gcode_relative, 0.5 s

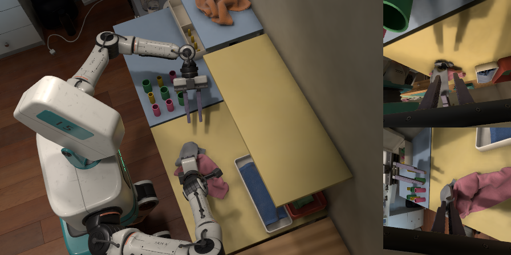R 357 9 115, 12 69 -71, -9 -71 -70, 8. L 440 176 97, -22 -75 -62, 96 -28 0, 34. Base. Camera 267 -600 1515, 9 46 -88, 93 -35 -9

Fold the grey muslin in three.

T1 G91 G1 X7.8 Y1.9 Z25.2 A-7.7 B-1.3 C7.2 S7.0
T2 G91 G1 X1.4 Y-1.6 Z-0.3 A-2.3 B0.3 C-0.1 S33.7
